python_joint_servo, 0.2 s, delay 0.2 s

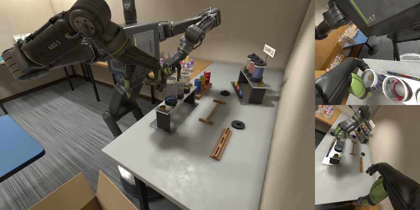R joints 120 81 -97 98 123 -84 -42, 401 -371 365, -1 -1 -100, 46 89 -1, 77, tips 15 1 124, 24 92 125, 6 93 126, -10 40 66, -21 39 59. L joints 104 20 -99 110 130 -57 -59, 294 -53 260, 5 -4 -100, 71 70 1, 52, tips 15 -14 125, 24 -81 126, 6 -81 125, -10 -43 56, -22 -42 51. Torso joints 464. Base. Camera 683 -686 573, -52 68 -53, 81 58 -6
right.servo_j([2.087, 1.419, -1.693, 1.705, 2.143, -1.473, -0.726])
right.gripper.move(0.077)
right.move_thumb(0.015, 0.001, 0.124)
right.move_index(0.024, 0.092, 0.125)
right.move_middle(0.006, 0.093, 0.126)
right.move_ring(-0.010, 0.040, 0.066)
right.move_little(-0.021, 0.039, 0.059)
left.servo_j([1.819, 0.352, -1.725, 1.918, 2.272, -0.988, -1.035])
left.gripper.move(0.052)
left.move_thumb(0.015, -0.014, 0.125)
left.move_index(0.024, -0.081, 0.126)
left.move_middle(0.006, -0.081, 0.125)
left.move_ring(-0.010, -0.043, 0.056)
left.move_little(-0.022, -0.042, 0.051)
torso.move(0.464)
base.move(0.000, 0.000, 0.000)

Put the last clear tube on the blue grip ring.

right.servo_j([2.087, 1.418, -1.693, 1.703, 2.143, -1.473, -0.728])
right.gripper.move(0.076)
right.move_index(0.024, 0.093, 0.125)
right.move_middle(0.006, 0.093, 0.125)
left.servo_j([1.811, 0.389, -1.739, 1.993, 2.205, -0.910, -1.025])
left.gripper.move(0.037)
left.move_thumb(0.017, -0.036, 0.121)
left.move_index(0.023, -0.069, 0.125)
left.move_middle(0.006, -0.069, 0.122)
left.move_ring(-0.010, -0.042, 0.056)
